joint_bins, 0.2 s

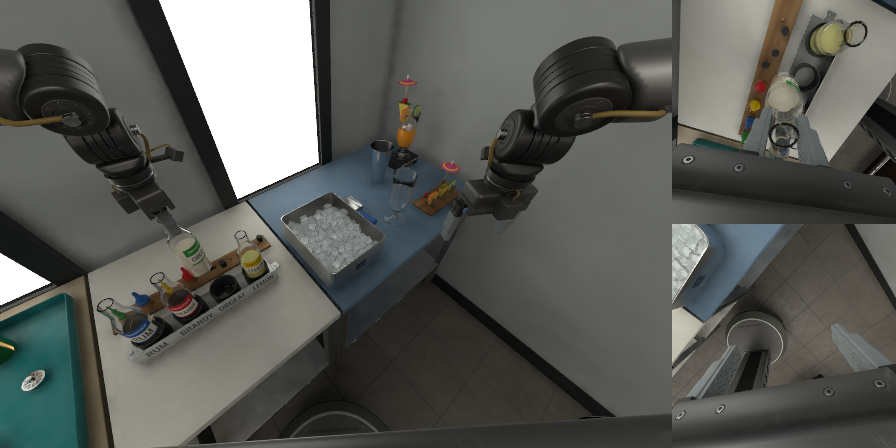R joints 126 44 -121 122 -73 19 159, 450 -309 281, 0 0 -100, 9 -100 0, 110. L joints 126 40 -130 108 -68 21 -74, 508 340 271, 0 1 -100, -71 -70 -1, 30. Torso joints 772. Base. Camera 130 -3 667, 68 -4 -74, -5 -100 0

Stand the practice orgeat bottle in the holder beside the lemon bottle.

128 128 128 128 128 128 128 255 119 125 138 142 128 119 72 0 128 128 128 128
